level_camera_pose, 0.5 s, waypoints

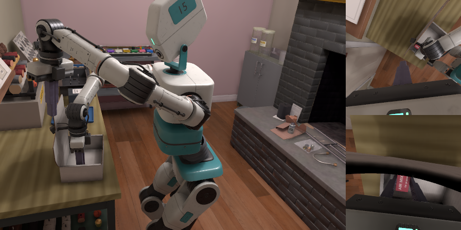R -326 718 945, 0 100 0, -19 0 98, 44. L -364 408 828, -9 100 -2, 54 6 84, 0. Base. Camera 1559, 3 43 90, 100 -7 0
R418679486500600500481500598044 L409602457491600498554506584000 B500500500

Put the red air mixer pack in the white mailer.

R418680486500600500481500598059
